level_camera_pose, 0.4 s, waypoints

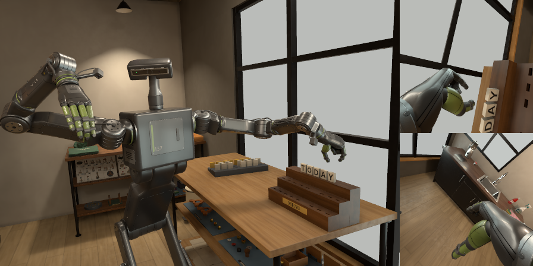R -334 101 815, 0 100 0, 60 0 -80, 96, tips 15 -12 123, 21 106 124, 4 106 125, -13 107 122, -28 104 102. L 554 326 1203, 19 89 41, -96 7 28, 18, tips 15 -24 124, 15 -70 125, 7 -43 74, -10 -40 65, -21 -39 59. Base. Camera 566, -1 15 99, 100 6 0
R417525454500600500560500420096t500500500i500500500m500500500r500500500l500500500 L638582551519589541404507528018t500500500i500500500m500500500r500500500l500500500 B500500500

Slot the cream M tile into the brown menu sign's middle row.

R417525453500600500560500420096 L638582550519589541404507528018m500501499r500500499l499499500 B486506510
